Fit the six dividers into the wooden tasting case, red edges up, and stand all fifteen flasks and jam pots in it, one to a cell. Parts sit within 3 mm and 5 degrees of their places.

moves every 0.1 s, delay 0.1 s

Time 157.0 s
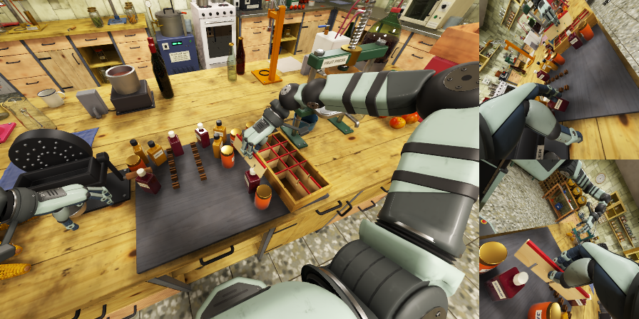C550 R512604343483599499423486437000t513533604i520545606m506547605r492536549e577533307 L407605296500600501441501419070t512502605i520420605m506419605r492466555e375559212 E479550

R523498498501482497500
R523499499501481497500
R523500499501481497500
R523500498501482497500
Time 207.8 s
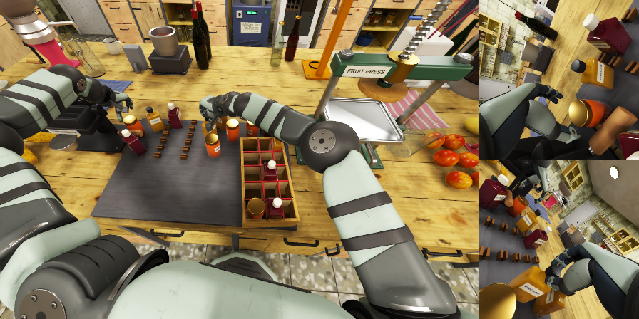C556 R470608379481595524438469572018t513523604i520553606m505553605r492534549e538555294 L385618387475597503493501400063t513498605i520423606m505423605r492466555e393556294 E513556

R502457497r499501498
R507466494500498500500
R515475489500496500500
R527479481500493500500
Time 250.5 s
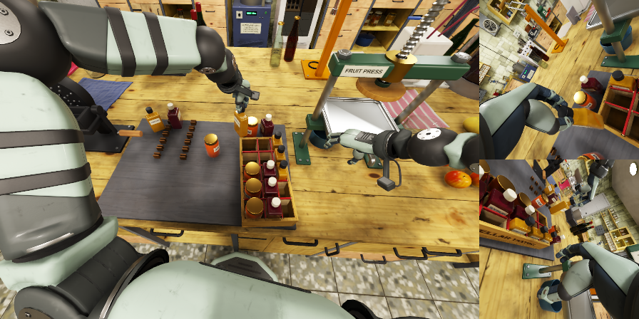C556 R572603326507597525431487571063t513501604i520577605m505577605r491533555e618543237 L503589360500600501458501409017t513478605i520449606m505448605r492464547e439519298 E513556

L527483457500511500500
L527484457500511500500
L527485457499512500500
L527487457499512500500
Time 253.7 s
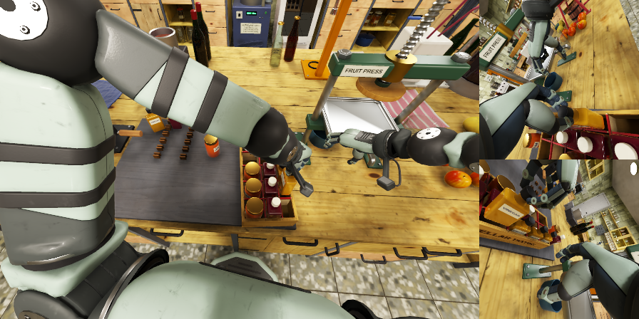C556 R572603326508597525431487571063t513501604i520577605m505577605r491533555e617543238 L535604313501600502425502434017t513478605i520449606m505448605r492464547e460516294 E513556

L499524499
L499524499
L498521499
L498517499t501488497i499507498m500505498e506513511
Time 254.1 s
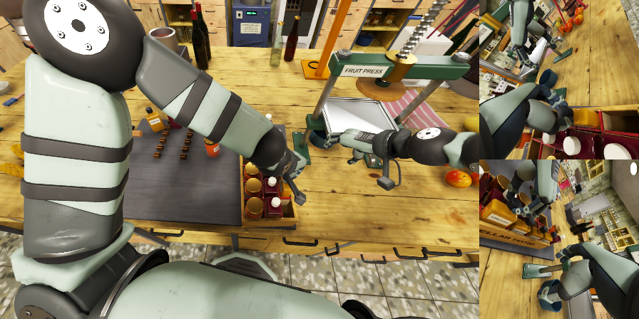C556 R572603326508597525431487571063t513501604i520577605m505577605r491533555e617543238 L535616313501600502425502434017t513478605i520449606m505448605r492464547e465520298 E513556

L499512499t500496499i500502499m500502499e504510509
L499507499t500501500i500499500m500499500
hold
L498501499t500501500i499499500m500499500
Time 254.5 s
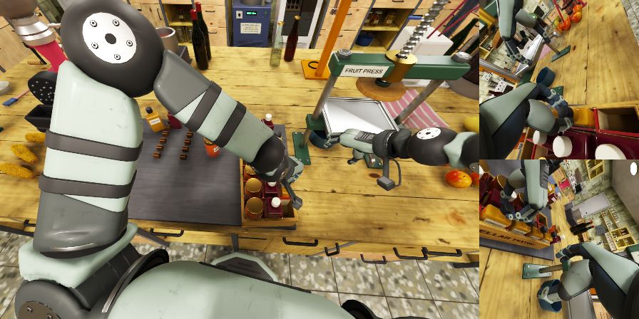C556 R572603326508597525431487571063t513501604i520577605m505577605r491533555e617543238 L535619313501600502425502434020t512479605i520447606m506447606r492464547e466523300 E513556

Li500499500m500499500
Lt500503500i500497500m500497500
Lt500507500i500491500m500492500r500501502
Li500490499m500492500r500501504
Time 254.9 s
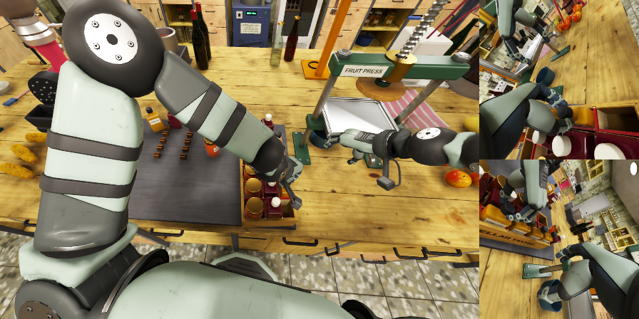C556 R572603326508597525431487571063t513501604i520577605m505577605r491533555e617543238 L535619313501600502425502434026t512482605i520444606m506443606r492465547e466523300 E513556

Lt500503500i500494500r500501504
Lt500499500i500498500r500501505
R496499502 L499495500r500501505
R490500508500500501500 L499487500
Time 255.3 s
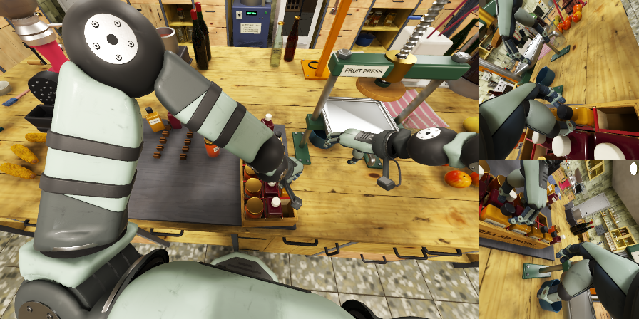C556 R571603326508597525431487571063t513501604i520577605m505577605r491533555e617542239 L535618313501600502425502434035t512484605i520437606m506438606r492466553e466523300 E513556

R482501517499500502500 L497482501
R473502526498500502500 L493484503500499500500
R466503532498501503500 L484488508500497500500t500501500i500499500m500499500
R462503535498501503500 L472492516500496500500
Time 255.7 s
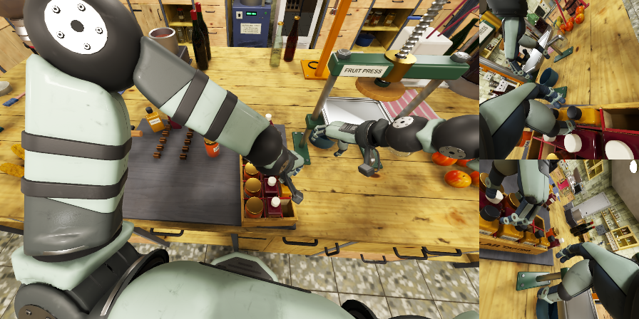C556 R561605337504597522432487572063t513501604i520577605m505577605r491533555e610538253 L532612315501600502426502433034t513484605i520437606m506437606r492466555e460519298 E513556

R461503536498500503500 L463494522500494500500
R461504537499500504500 L457495526500493500500
R463505536499501504500 L454496527500492500500
R463505535498501503500e469512538 L454498527500492500500
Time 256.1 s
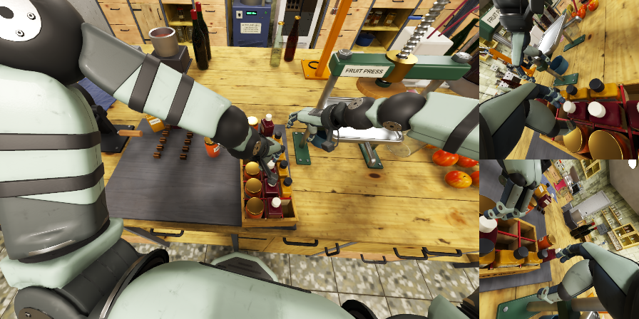C556 R543607356499598519433485573063t513501604i520577605m505577605r491533555e597537271 L512610328501600502434502425036t512485605i520437606m506437606r492466555e444519299 E513556

R463506536498500503500e466516537 L455498527500492500500
R463508536499500504500 L455498528500492500500
R463508536499501504500 L454498528500493500500
R464510535498501503500 L455498528500493501500e462513497
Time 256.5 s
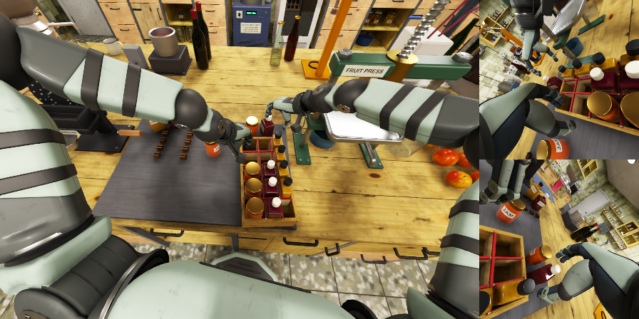C556 R529610370495599516435484574063t513501604i520577605m505577605r491533555e581544286 L495609339502600501442502418036t512485605i520437606m506437606r492466555e426522298 E513556

R466512533499501503500 L455498528500492501500
R469515532499501503500 L455499527500492500500
R476516525499500503500 L456499527500492500500
R486515514500500502500 L456499528500492500500
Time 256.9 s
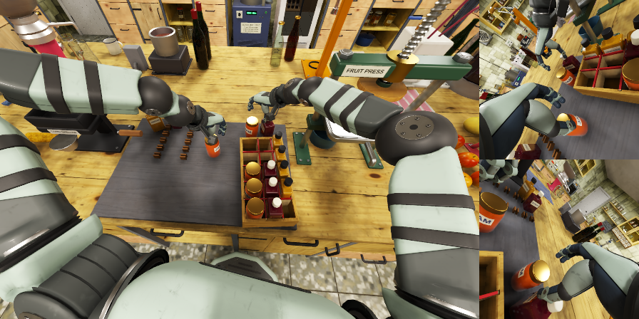C556 R515617384490599513435484575063t513501604i520577605m505577605r491533555e563556295 L475609351501600501452501412036t512485605i520437606m506437606r492466555e412528294 E513556

R495510506 L457498527500492501500
R500504500 L457498527500492501500
L457498527501492500500
L456499527501492500500
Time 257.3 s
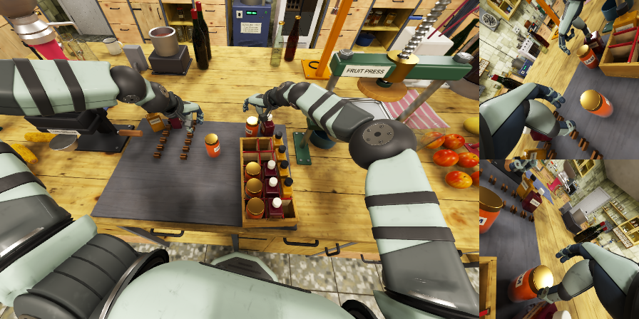C556 R513620385490599513436483575063t513501604i520577605m505577605r491533555e560560297 L455609364501600501463501407036t512485605i520437606m506437606r492466555e404532292 E513556

L456500528500492501500e492512503
L456500528500492501500
R501500499 L456500528500492500500
L456500527500493500500
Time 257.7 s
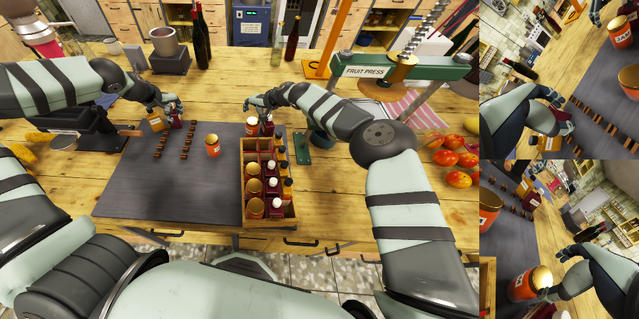C556 R513620386490599513436483575063t513501604i520577605m505577605r491533555e560560297 L436609377501600500475501403036t512485605i520437606m506437606r492466555e401537293 E513556

L456500527500493500500
L456500527501492501500
L458501526501492501500
L460502525500493500500
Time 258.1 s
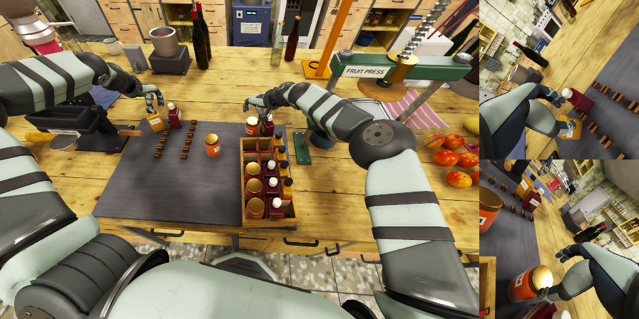C556 R513620386490599513436483575063t513501604i520577605m505577605r491533555e560560297 L416610389501600501486501401036t512485605i520437606m506437606r492466555e403541297 E513556

L467502521500494500500
L476503515501495501500
L487502507
L496500501
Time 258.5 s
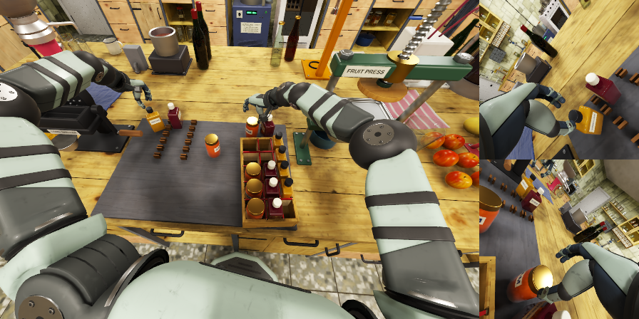C556 R514620385490599513436483575063t513501604i520577605m505577605r491533555e560560296 L404612396501600501493501400036t512485605i520437606m506437606r492466555e406546302 E513556

hold
L501498498
hold
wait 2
R502499497 L502499497
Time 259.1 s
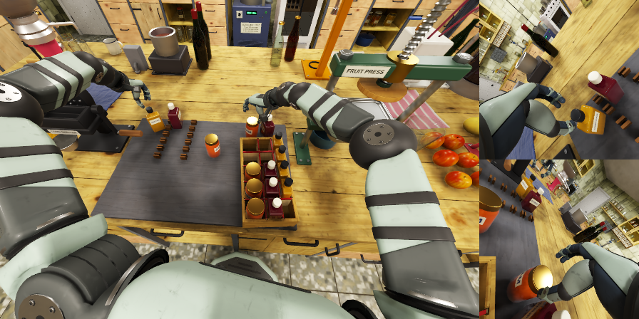C556 R514620386490599513436483575063t513501604i520577605m505577605r491533555e560560296 L404611397501600501493501400036t512485605i520437606m506437606r492466555e406546303 E513556

R503499497 L503498497
R502499497
hold
hold
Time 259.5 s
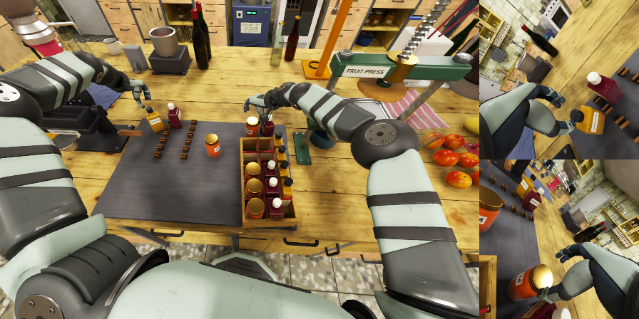C556 R514620385490599513436483575063t513501604i520577605m505577605r491533555e561559296 L405611396501600501493501400036t512485605i520437606m506437606r492466555e406545303 E513556

R501504498
R501510498
R501513498 L501499498
R501512498
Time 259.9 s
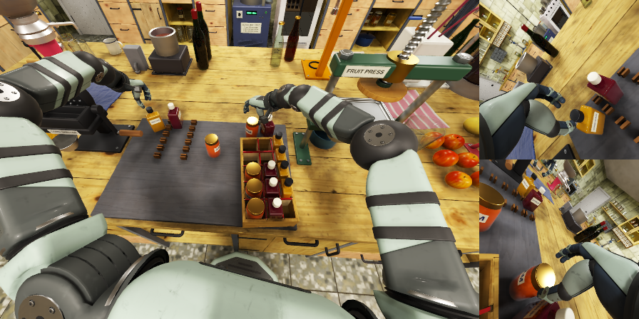C556 R514623385490599513436483575063t513501604i520577605m505577605r491533555e561562297 L405611396501600501493501400036t512485605i520437606m506437606r492466555e406545303 E513556

R501511498
R501509498t500504500i500498500m500498500
R501506498t500507500i500495500m500495500
R501503498
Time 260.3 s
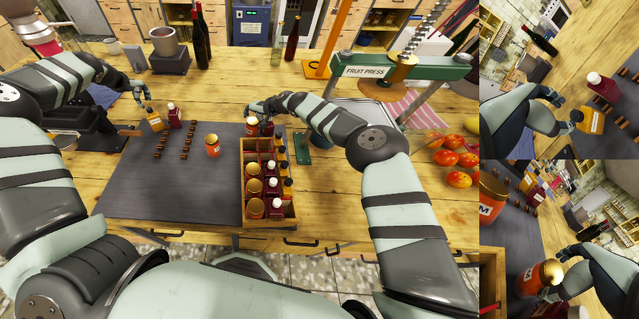C556 R514628385490599513436483575061t513503604i520576605m505576605r491533555e560564297 L405611396501600501493501400036t512485605i520437606m506437606r492466555e406545302 E513556

Rt500506500i500495500m500495500
Rt500505500i500495500m500495500
Rt500500501i500495500m500495500
Rt500499500i500495500m500495500
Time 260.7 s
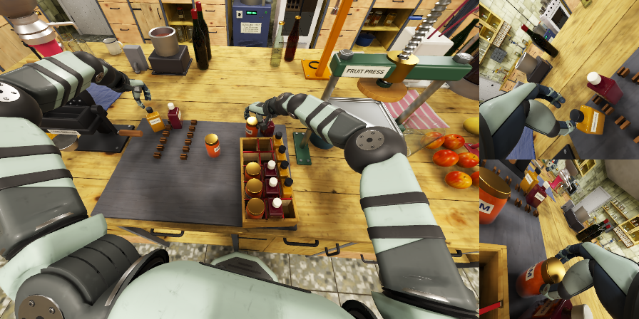C556 R514629385490599513436483575048t513509604i520569605m505570605r491533555e560565297 L405611396501600501493501400036t512485605i520437606m506437606r492466555e406545303 E513556

Rt500501500i499500500m500500501
Rt500508500i499498500m500499500r500500499
Rt501514499i499496500m500496499r500500498
Rt501516498i500493499m500493498r500500497
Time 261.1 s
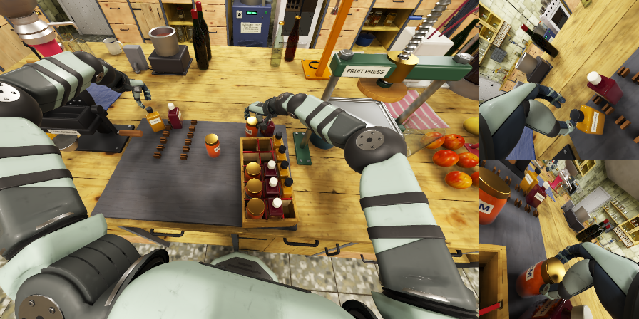C556 R514629385490599513436483575046t513511605i520569606m505569605r491533554e560565297 L405611396501600501493501400036t512485605i520437606m506437606r492466555e406545303 E513556

hold
Rt500514498i500491499m500492498r500500498
Rr500500498
Rr500500498
Rr500500498
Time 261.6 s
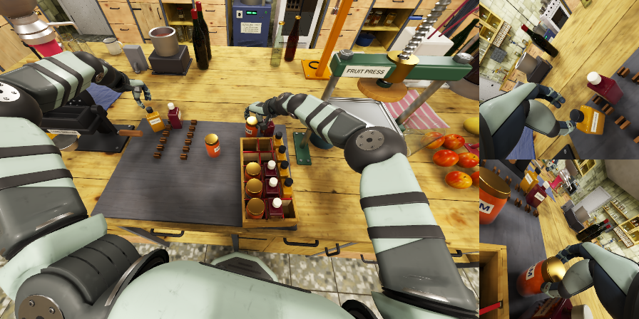C556 R514629385490599513436483575045t513511604i521568605m506569605r491534551e560565297 L405611396501600501493501400036t512485605i520437606m506437606r492466555e406545302 E513556

R501498498
Rr500501498
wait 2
R501490497t501515498r500501498
R501479498
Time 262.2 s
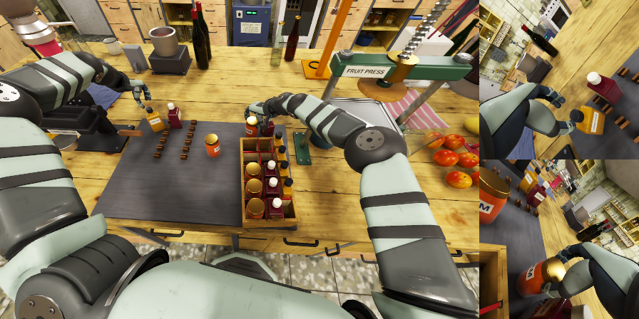C556 R514626385490599513436483575045t512511605i521568605m506569605r491535548e560564297 L405611396501600501493501400036t512485605i520437606m506437606r492466555e406545302 E513556

R501464498
R501455497
R501454498
R501461496
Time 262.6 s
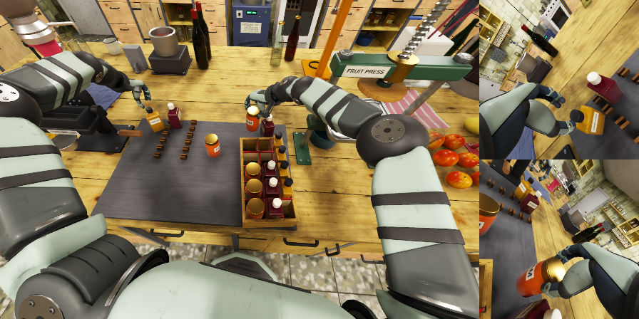C556 R514611385490599513436483575045t512511605i521568605m506568605r491535547e561554295 L405611396501600501493501400036t512485605i520437606m506437606r492466555e406545302 E513556

R500472489
R499483480e513486494
R498491466499500499500
R497497454
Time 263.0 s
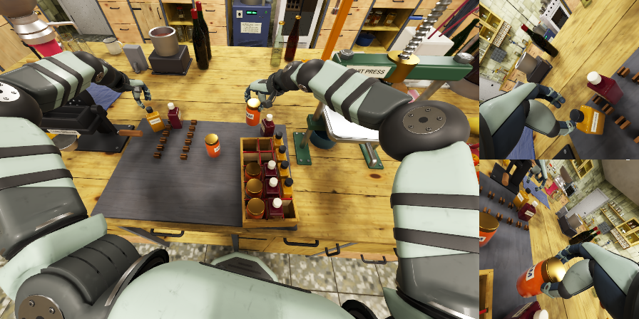C556 R513602374491599513436484575045t512511605i521568605m506568605r491535547e567545291 L405611396501600501493501400036t512485605i520437606m506437606r492466555e406545302 E513556

R496503450499500499500
R496508454
R497512469499500500500
R499513485
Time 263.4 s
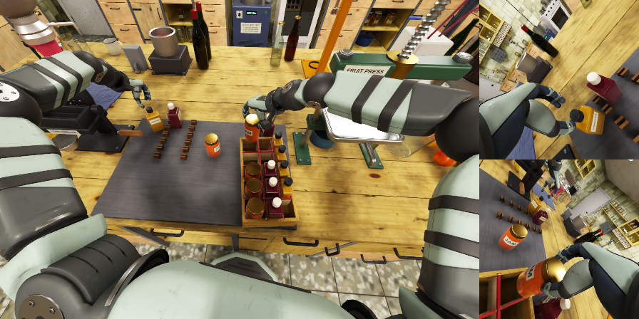C556 R511606360491599512436485575045t513511605i521568605m506568605r491535547e577539286 L405611397501600501493501400036t512485605i520437606m506437606r492466555e406545303 E513556

R500508494
hold
hold
hold
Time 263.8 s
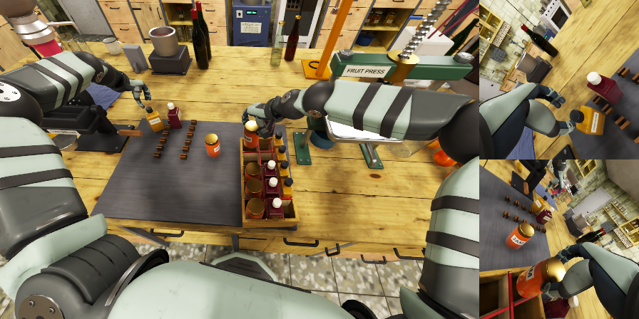C556 R511609358491599512436486575045t513511605i521568605m506568605r491535547e577540285 L405611396501600501493501400036t512485605i520437606m506437606r492466555e406545302 E513556

R501499498
R501500499t502515498m499493499r500501500
R501501499
R500502498501500501500
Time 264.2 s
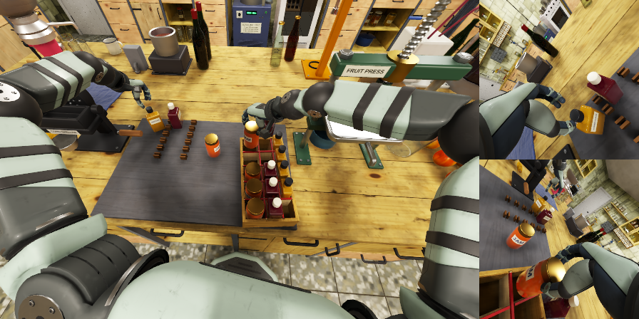C556 R511609358491599512436485575045t513510605i521568605m505568605r491536547e577540286 L405611396501600501493501400036t512485605i520437606m506437606r492466555e406545302 E513556

R500502498
R501503498
R501510499e501511505
R501518498
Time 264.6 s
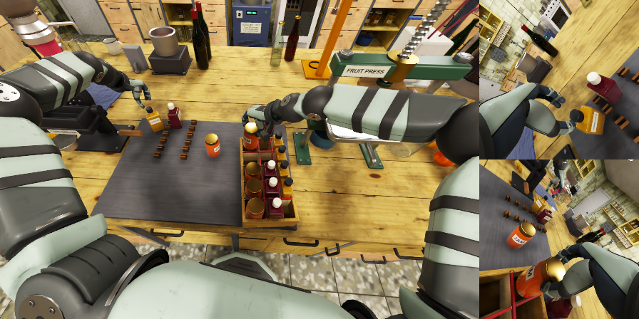C556 R511612358491599512436485575045t513510605i521568605m505568605r491536547e578543287 L405611396501600501493501400036t512485605i520437606m506437606r492466555e406545303 E513556

R501523499
R501524499
R501521498
R501517498t500511499i499494500m500495500
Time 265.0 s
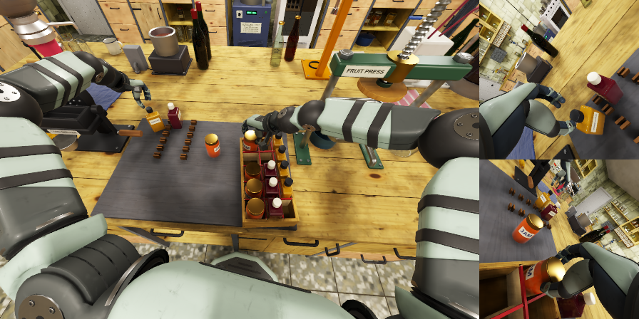C556 R511623358491599512436485575045t513510605i521568605m505568605r491536547e578549289 L405611396501600501493501400036t512485605i520437606m506437606r492466555e406545302 E513556

R500511498t500504500i500498500m500498500
R500507498t500499500i500501500m500500499
Rm500501500
Ri500501500m500501500
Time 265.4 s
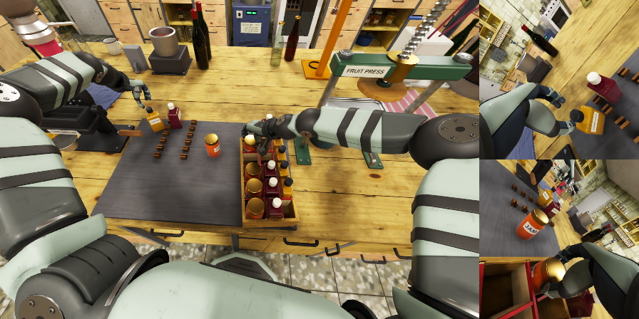C556 R511627358491599513436484575048t513509605i521569605m505569605r491536547e578551290 L405611396501600501493501400036t512485605i520437606m506437606r492466555e406545303 E513556

Rt500499500i500501500m500501500
Rt500497500i500503500m500503500
Rt500493500i500506500m500506500r500499502
Rr500499504
R501500499t499497500r500499504
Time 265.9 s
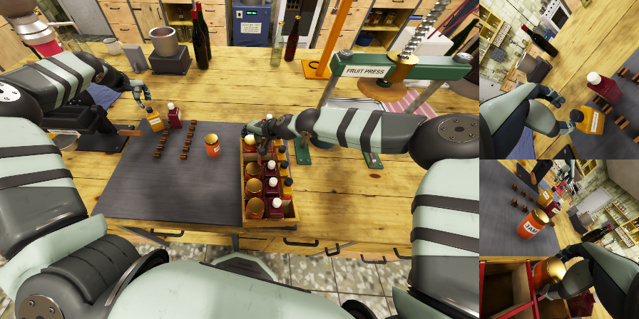C556 R511627358491599512436485575059t513503605i521575605m505575605r491535549e577551290 L405611396501600501493501400036t512485605i520437606m506437606r492466555e406545303 E513556

Ri499501500r500499505
Rr500499504
R500499499r500499504
hold
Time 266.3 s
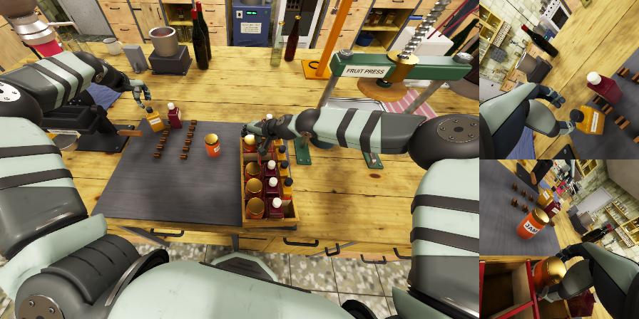C556 R511627358491599512436485575060t513503605i520576605m505576605r491534555e577551290 L405611396501600501493501400036t512485605i520437606m506437606r492466555e406545303 E513556

hold
R501492498
R501485498
R501479499
R499478499t500499500i500501500m500501500
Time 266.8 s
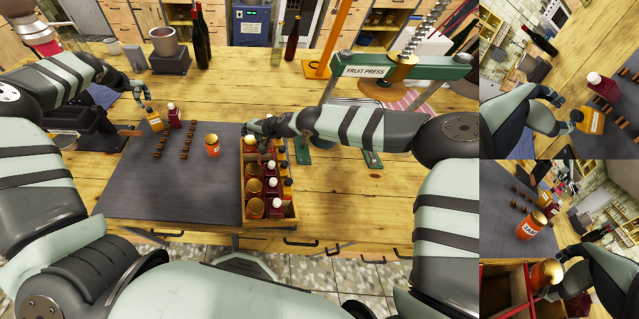C556 R511623358491599512436485575060t513503605i520576605m505576605r491534555e578548289 L405611396501600501493501400036t512485605i520437606m506437606r492466555e406545303 E513556

R491483499500498500500
R482490500500496500500
R470495502500494500500i500501500
R460498503501492501500e471510512
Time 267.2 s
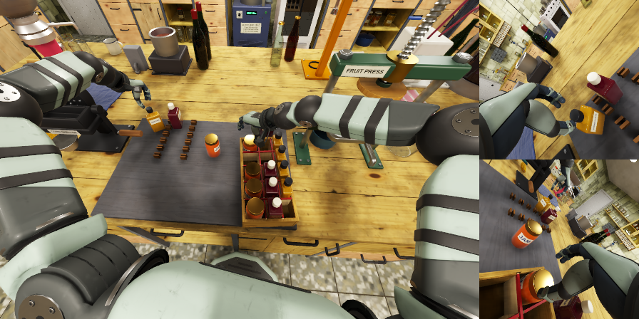C556 R503617359490599512432485572062t513502605i520577605m505577605r491534555e571546290 L405611397501600501493501400036t512485605i520437606m506437606r492466555e406545303 E513556

R455502503501491501500e467514513
R455504502501490501500e463515512
R457503502501491501500e462514509
R462504502501492500500e465515506
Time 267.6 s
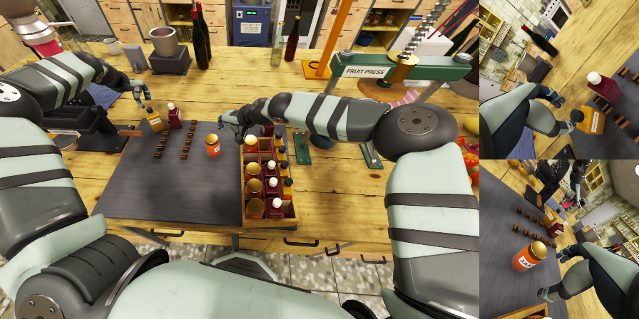C556 R485618361488599511423483562062t513502605i520577605m505577605r491534555e557551295 L405611396501600501493501400036t512485605i520437606m506437606r492466555e406545303 E513556

R471503501501494500500
R482502500500496501500
R492500499
hold
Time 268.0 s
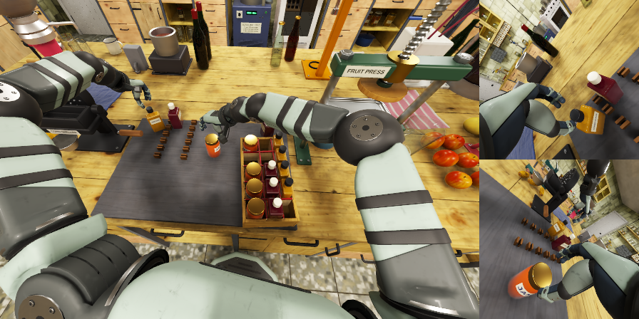C556 R474620362486599510419483556062t513502605i520577605m505577605r491534555e549555296 L405611396501600501493501400036t512485605i520437606m506437606r492466555e407545303 E513556

R501499499501500500500
hold
hold
R502504498
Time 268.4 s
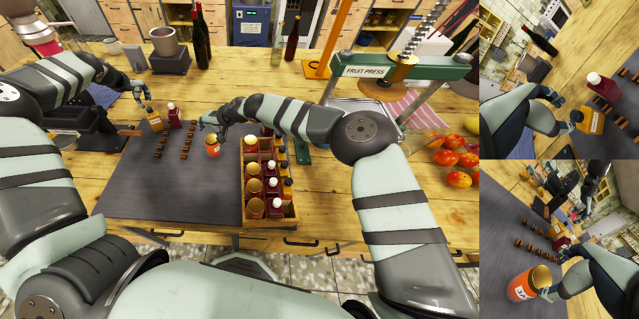C556 R473620362486599511419483555062t513502605i520577605m505577605r491534555e548555296 L405611396501600501493501400036t512485605i520437606m506437606r492466555e407545303 E513556

R502510498
R502513499
R501513499
R501511499
